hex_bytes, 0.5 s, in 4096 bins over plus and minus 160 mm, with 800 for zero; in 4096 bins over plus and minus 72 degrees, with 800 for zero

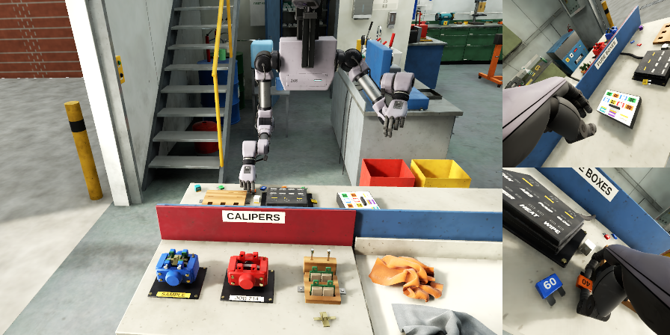R -25 886 1491, 0 100 -5, -9 -5 -99, 9, tips 15 29 108, 22 61 108, 5 44 65, -12 41 58, -27 38 53. L 566 556 1403, 0 100 0, 52 0 86, 20, tips 15 -29 124, 22 -64 125, 5 -64 125, -11 -40 67, -27 -38 60. Base. Camera 884, -1 45 89, 100 3 0

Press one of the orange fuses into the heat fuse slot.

8067E17F7800800800FFF80581B7FD7F87E58028008077F47FE80C7F67FF8037F4800800800800800800CC3800800800800800800800800800800800800800800800800800800
